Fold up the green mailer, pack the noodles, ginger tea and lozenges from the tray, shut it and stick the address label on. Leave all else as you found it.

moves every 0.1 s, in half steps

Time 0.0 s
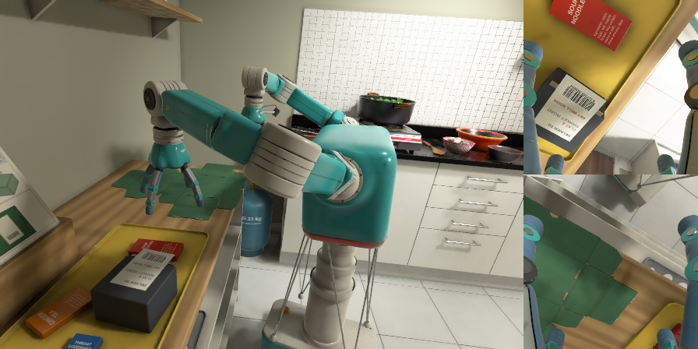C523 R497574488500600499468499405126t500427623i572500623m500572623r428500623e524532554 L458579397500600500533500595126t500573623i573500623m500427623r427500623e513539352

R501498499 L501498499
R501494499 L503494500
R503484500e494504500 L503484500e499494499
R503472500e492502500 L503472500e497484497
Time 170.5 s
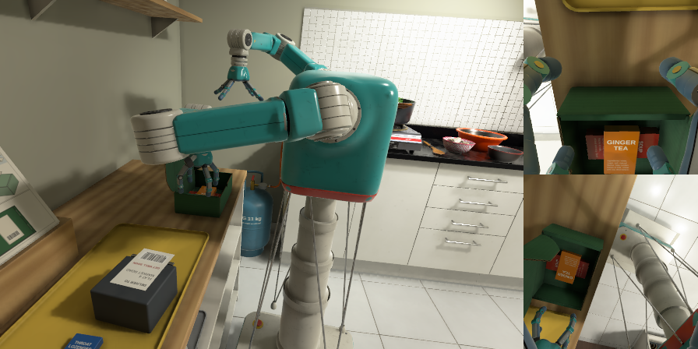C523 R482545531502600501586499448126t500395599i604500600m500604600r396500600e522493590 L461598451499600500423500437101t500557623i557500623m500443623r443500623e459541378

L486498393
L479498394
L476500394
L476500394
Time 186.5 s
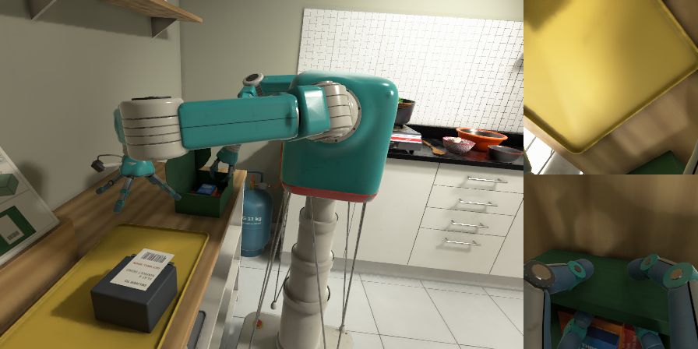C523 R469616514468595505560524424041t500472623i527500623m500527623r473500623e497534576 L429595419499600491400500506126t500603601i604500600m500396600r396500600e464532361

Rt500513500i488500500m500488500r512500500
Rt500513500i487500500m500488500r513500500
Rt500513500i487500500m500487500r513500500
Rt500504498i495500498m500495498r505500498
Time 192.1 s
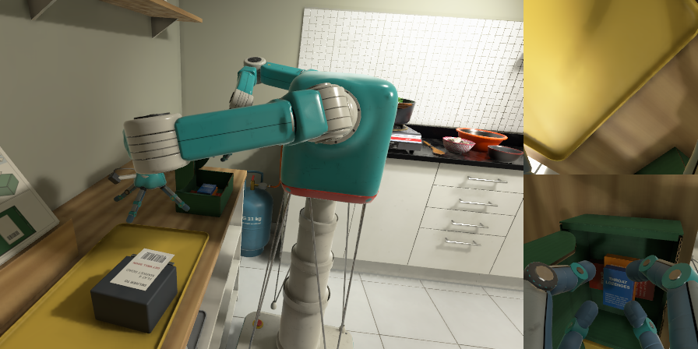C523 R470591508468595505560524424038t500474623i526500623m500526623r475500623e496517573 L432608430499600495401500516126t500603601i604500600m500396600r396500600e462540367

R503414489499502490500t500485500i515500500m500515500r484500501e506438495 L485516531500506500500
R501398483498502489500t500478500i522500500m500522500r477500500 L483518538500508500500
R497406479499500487500t500475500i526500500m500526500r473500500 L489520538500510500500
R480410469500500492500t500474500i528500500m500528500r472500500 L489514541499510501500
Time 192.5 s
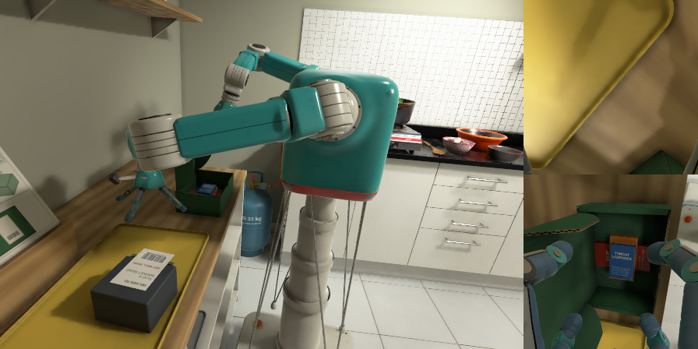C523 R468570504476597504561518423088t500448624i550500624m500550624r450500624e497504571 L429612439499600495402500522126t500603601i604500600m500396600r396500600e460542376

R468418459500500494500t500475499i528500499m500528499r472500499 L491512544499510501500
R454434453499500496500t500474494i528500493m500528493r473500493 L494508544500512500500
R440450452499500496500t500475489i527500487m500527487r473500487 L494506544501512501500
R422472457500500497500t500474483i528500482m500528482r472500482 L494504546501512501500
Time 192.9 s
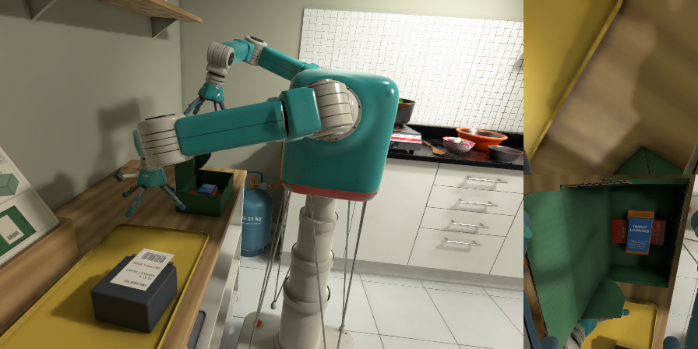C523 R457558494480598503562515423126t500415616i584500616m500584616r416500616e493499561 L427615448498600495405500530126t500603601i604500600m500396600r396500600e459544386

R421494467500500497500t500476480i525500480m500525480r474500480 L496502542500510500500
R450502481 L498500527500506500500
R485500495i507500492
hold
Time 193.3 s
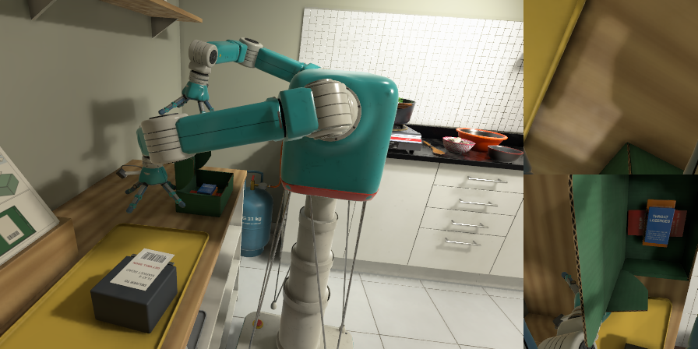C523 R447558491481598504562515423126t500396600i602500602m500602602r396500600e489500553 L426615453498600495406500534126t500603601i604500600m500396600r396500600e459545393

L504496499
hold
R499502501
R484528501
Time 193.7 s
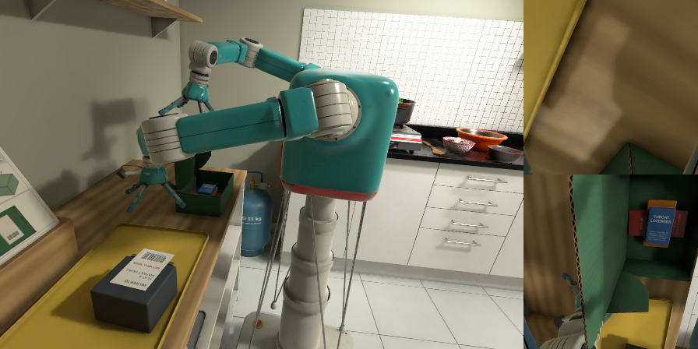C523 R447559491481598504562515423126t500397601i603500601m500603602r396500601e489501554 L426615453498600495406500534126t500603601i604500600m500396600r396500600e459545392

R473558500
R479568501500500503500
R494560500501498504500
R520546498501498507500
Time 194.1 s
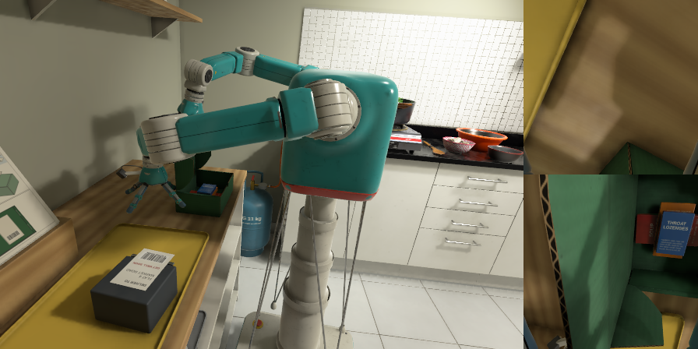C523 R443574491479598504562517423126t500397601i603500601m500603602r396500601e487508552 L426615453498600495406500534126t500603601i604500600m500396600r396500600e459545392

R543536496501500510500
R551526496501500513500e505496514
R554524496501500513500
R553522495502500514500
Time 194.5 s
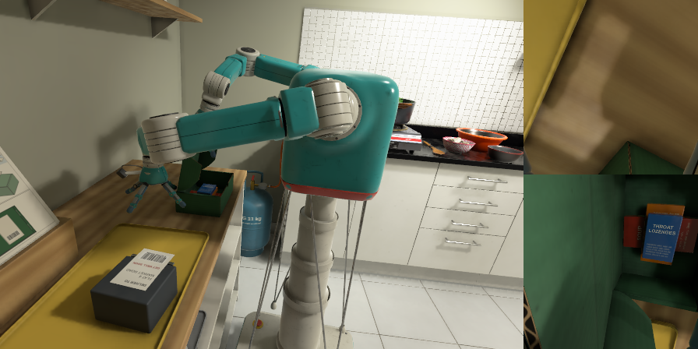C523 R452579490471596505560522423126t500397601i603500601m500603602r396500600e488509555 L426615453498600495406500534126t500603602i604500600m500396600r396500600e459545392

R551528494502500517500r498500497
R544534495503500524500
R535544497503500530500r497500496
R517550501503500533500
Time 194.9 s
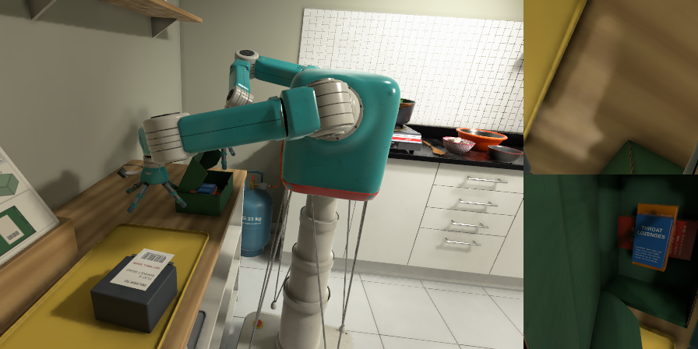C523 R462586489451587506554536424126t500397601i604500601m500603601r396500601e487511553 L427615453498600495406500534126t500603602i604500600m500396600r396500600e459545392

R499552501504500534500r496500495
R491548502506500536500e489570480 Le500502500
R490542501505500528500r497500495e495582491 L504498504
R487508501503502503500e502548511 L501498513500508500500
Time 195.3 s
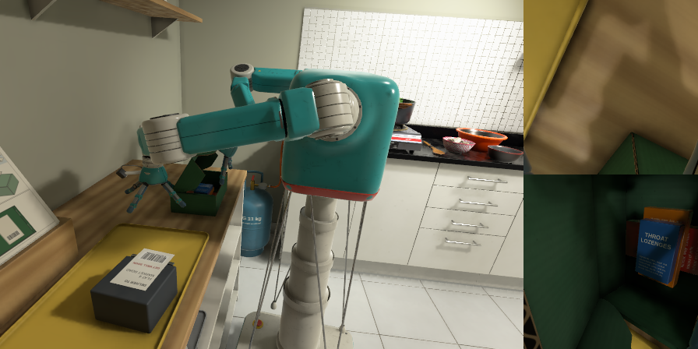C523 R462594489433574507545549425126t500397601i604500601m500603601r396500600e485524550 L426615453498600495406500533126t500603602i604500600m500396600r397500601e459545392

R489466502501502477500t500498497e507492526 L499498523500512500500r497500496
R491448502497502465500t500498497e507458526 L500498527500514500500
R494446500497500462500 L500498527500516500500
R494450500497500462500t500498498r499500499 L499498525500516500500r496500495
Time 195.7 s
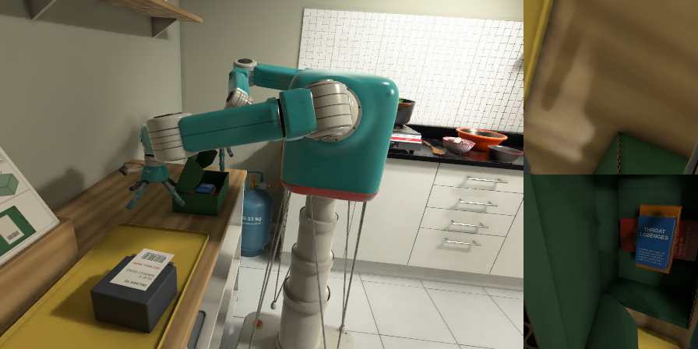C523 R460586489451587507554537424126t500396601i604500601m500603601r395500599e486519555 L426615458498600496409500541126t500603602i604500600m500396600r396500600e459546398

R493454498496500463500 L498496527500514500500r497500496
R494468500496500463500r499500499 L499498525500512500500r498500497
R493476501496500463500 L499498523500510500500
R492482500496500463500 L499498514501508501500
